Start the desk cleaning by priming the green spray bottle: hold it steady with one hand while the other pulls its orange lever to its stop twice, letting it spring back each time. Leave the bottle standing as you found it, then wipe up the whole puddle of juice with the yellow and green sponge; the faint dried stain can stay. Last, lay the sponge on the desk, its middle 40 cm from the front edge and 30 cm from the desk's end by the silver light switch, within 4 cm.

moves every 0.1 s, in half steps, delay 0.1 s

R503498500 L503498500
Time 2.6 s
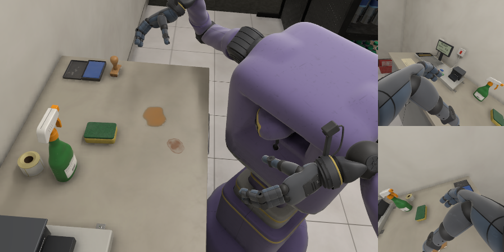C549 R480639460489557419411530534083t517489604i526592607m507592607e528669525 L543633333427550547552496585083t517511604i526408607m507408607e626658288

R487508502499498504500
R463524502498496509500
R439538505495494512500
R424548504495490514500
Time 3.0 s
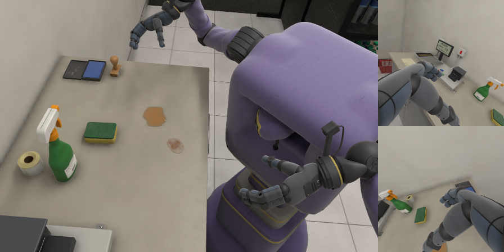C549 R474643460488556418409527531083t517489604i526592607m507592607e530672524 L543633333427550547552496585083t517511604i526408607m507408607e626658288

R418554496494490516500
R417556482492492517500
R423550460494492516500
R434540439495494514500
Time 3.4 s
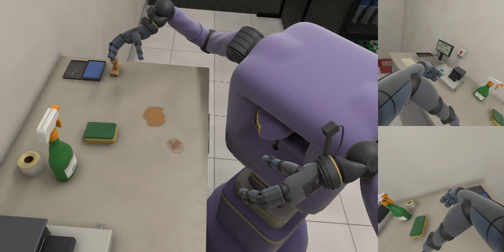C549 R456655457489550414404518523083t517489604i526592607m507592607e532678522 L543633333427550547552496585083t517511604i526408607m507408607e626658288

R445532421498494511500
R453526412498496509500
R458522409498496509500e440468486
R459522407496496510500e435462482
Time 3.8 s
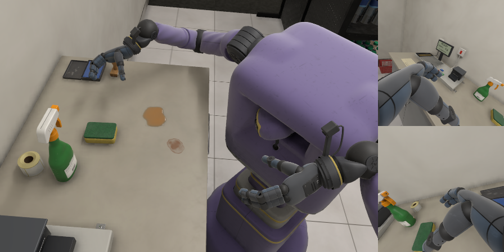C549 R443662440489548413402511518083t517489604i526592607m507592607e523676519 L543633333427550547552496585083t517511604i526408607m507408607e626658288

R463520413498498509500e434460478
R464518420496498507500e435452477
R467514425497498506500e438444477
R472512438497498506500e445454472
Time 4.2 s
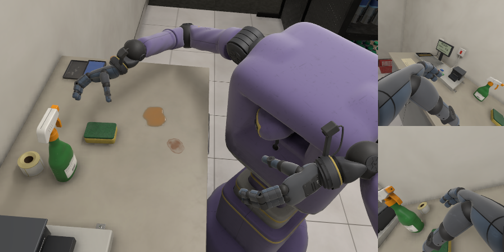C549 R435667421489545411401506515083t517489604i526592607m507592607e509668515 L543633333427550547552496585083t517511604i526408607m507408607e626657288

R476510449497498506500
R476510452499498504500
R476510449499498504500
R476512443497498506500
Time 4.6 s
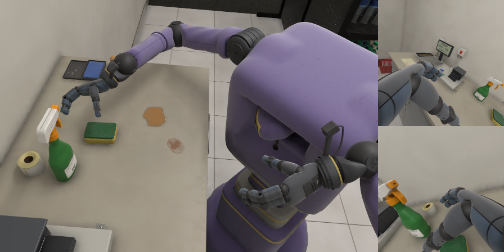C549 R429671409489544411401503513083t517489604i526592607m507592607e499662508 L543633333427550547552496585083t517511604i526408607m507408607e626657288

R480510447497498506500
R485504460499498504500
R492500479
hold
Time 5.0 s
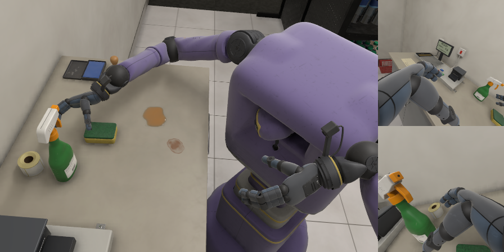C549 R424673398490542410401500511083t517489604i526592607m507592607e495671496 L543633333427550547552496585083t517511604i526408607m507408607e626657288

R503498500
hold
hold
hold
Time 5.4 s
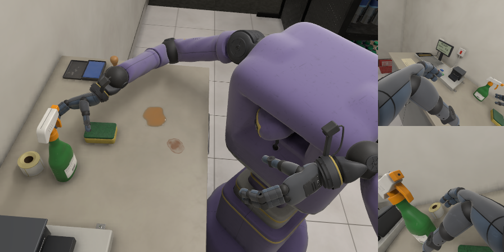C549 R424673398489542410401500512083t517489604i526592607m507592607e495672495 L543633333427550547552496585083t517511604i526408607m507408607e626657288

R503496503
R504494504
hold
hold
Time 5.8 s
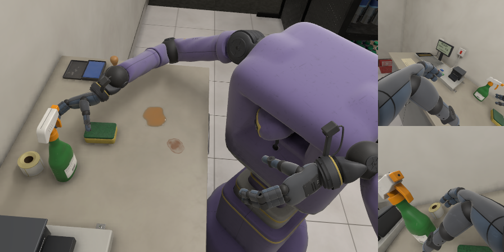C549 R424673398489542410401500512083t517489604i526592607m507592607e495672495 L543633333427550547552496585083t517511604i526408607m507408607e626657288

hold
R499504480t500504501i500495500m500495500
R496510459
R497514446i500495500m500495500
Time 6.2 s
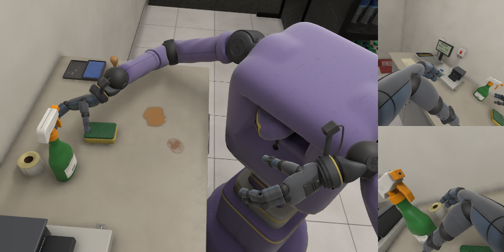C549 R424674395490542410401500512083t517491605i526590607m507590607e494673493 L543633333427550547552496585083t517511604i526408607m507408607e626657288

R497514446t500506501i500495500m500495500
R497516452500498500500i500498500m500499500
R499514459t500513502i500492501m500496501
R499514462t500504500i500497500m500498500
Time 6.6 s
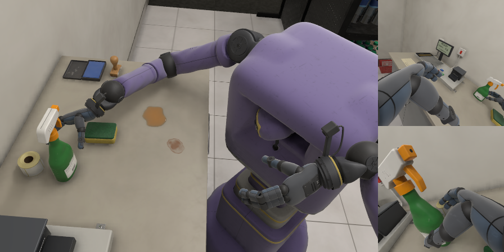C549 R422678384490542410401500511073t517497606i526585607m507585607e492679482 L543633333427550547552496585083t517511604i526408607m507408607e626657288

R498514463t500510501i500492500m500496500
R498510469t500499500i500499500m500500499
R500508476t500495499i500501500
R501502487
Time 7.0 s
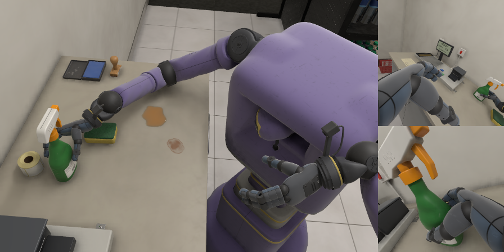C549 R422681377491542410401500511062t517504607i526581607m507581607e492682474 L543633333427550547552496585083t517511604i526408607m507408607e626657288

Rm500502500
Ri500501500
hold
Rt500506500i500494500m500494500
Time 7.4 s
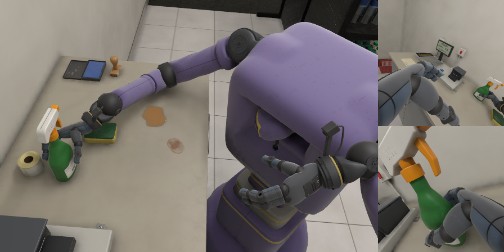C549 R421682376490542410401500511069t517498606i526583607m507583607e492683472 L543633333427550547552496585083t517511604i526408607m507408607e626657288

Rt500512500i500488500m500488500
Rt500512500
Rt500511500i500488500m500488500
Rt500511500i500495500m500498500
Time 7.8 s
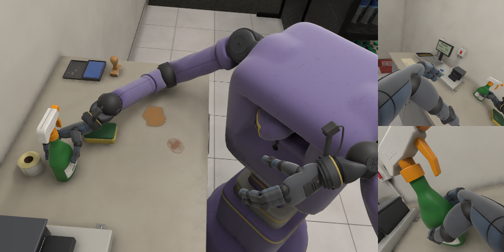C549 R421682376490542410401500511049t517508606i526573607m507573607e492683472 L543633333427550547552496585083t517511604i526408607m507408607e626657288

R504498501t500503500i500497500m500499500
Rt501514499i500491498m500496499
Rt501523496i500483496m500491498
Rt502526495i500480495m500489498
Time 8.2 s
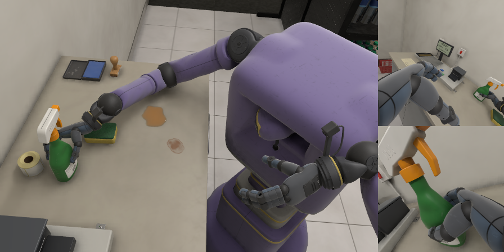C549 R422682376490542410401500511046t517510606i526572607m507572607e492683472 L543633333427550547552496585083t517511604i526408607m507408607e626657288

Rt502527494i500479495m500488498
Rm500488498
Rt501527494
hold
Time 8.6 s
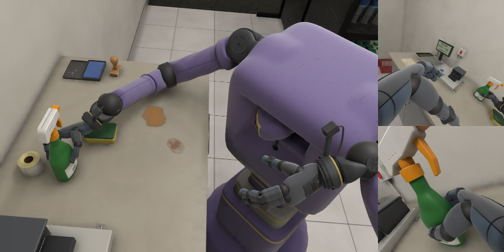C549 R422682376490542410401500511045t517511606i526571607m507571607e492683472 L543633333427550547552496585083t517511604i526408607m507408607e626657288

R501492501
R501472501 Lt500495502i500504501m500502501
R503446503 L500496503500502500500t500498501i500503500m500503500
R509426502499498501500e483472501 L487486502501510501500t500493502i500505501
